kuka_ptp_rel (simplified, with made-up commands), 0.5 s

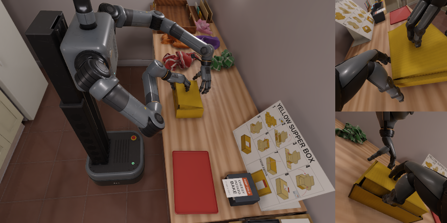R joints 45 30 -82 116 -4 -92 99, 474 52 927, 24 5 -97, 97 -6 24, 57, tips 17 10 124, 27 81 124, 6 86 124, -16 84 121. L joints 64 42 -70 71 108 -63 -39, 602 108 886, -27 6 -96, -26 95 14, 96, tips 17 13 122, 28 -98 125, 6 -107 125, -18 -107 121. Torso joints 709. Base. Camera 278 -780 1743, 10 62 -78, 99 -9 6

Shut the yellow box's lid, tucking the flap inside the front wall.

R: PTP_REL {A1 -0.56, A2 -0.82, A3 5.05, A4 0.12, A5 10.90, A6 -0.51, A7 -4.38}
R: GRIP(57.8)
R: SET_thumb({thumb_x 0.6, thumb_y -3.4, thumb_z 0.1})
R: SET_index({index_x -0.3, index_y 2.1, index_z 0.0})
R: SET_middle({middle_x 0.0, middle_y 1.1, middle_z 0.2})
L: PTP_REL {A1 -0.01, A2 0.10, A3 -0.01, A4 0.19, A5 -0.03, A6 0.05, A7 0.09}
L: SET_index({index_x -0.1, index_y 1.0, index_z 0.3})
